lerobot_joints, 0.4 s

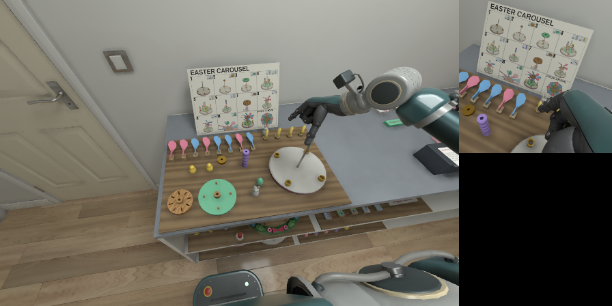R joints 22 84 -13 115 93 -62 35, 472 -287 253, -8 43 -90, 100 1 -9, 72, tips 15 -12 123, 15 106 124, 6 44 74, -10 40 67, -22 39 60. Torso joints 753. Base. Camera 125 -19 618, 61 -9 -78, -15 -99 0
{"j1.pos": 21.9, "j2.pos": 83.8, "j3.pos": -12.6, "j4.pos": 115.0, "j5.pos": 93.2, "j6.pos": -61.6, "j7.pos": 34.9, "grip.pos": 75, "thumb_x.pos": 15.1, "thumb_y.pos": -12.3, "thumb_z.pos": 123.0, "index_x.pos": 15.3, "index_y.pos": 105.6, "index_z.pos": 123.8, "middle_x.pos": 6.4, "middle_y.pos": 43.8, "middle_z.pos": 74.2, "ring_x.pos": -9.7, "ring_y.pos": 39.9, "ring_z.pos": 66.5, "little_x.pos": -21.6, "little_y.pos": 39.2, "little_z.pos": 59.9, "t1.pos": 752.7, "forward.pos": 0.0, "left.pos": 0.0, "turn_left.pos": 0.0}

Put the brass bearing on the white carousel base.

{"j1.pos": 54.9, "j2.pos": 75.6, "j3.pos": -46.7, "j4.pos": 112.0, "j5.pos": 97.0, "j6.pos": -58.8, "j7.pos": 28.9, "grip.pos": 75, "thumb_x.pos": 14.9, "thumb_y.pos": -12.0, "thumb_z.pos": 123.1, "index_x.pos": 15.4, "index_y.pos": 105.7, "index_z.pos": 124.1, "middle_x.pos": 6.4, "middle_y.pos": 43.7, "middle_z.pos": 74.9, "ring_x.pos": -9.7, "ring_y.pos": 39.9, "ring_z.pos": 66.5, "little_x.pos": -21.5, "little_y.pos": 39.3, "little_z.pos": 59.8, "t1.pos": 752.8, "forward.pos": 0.0, "left.pos": 0.0, "turn_left.pos": 0.0}
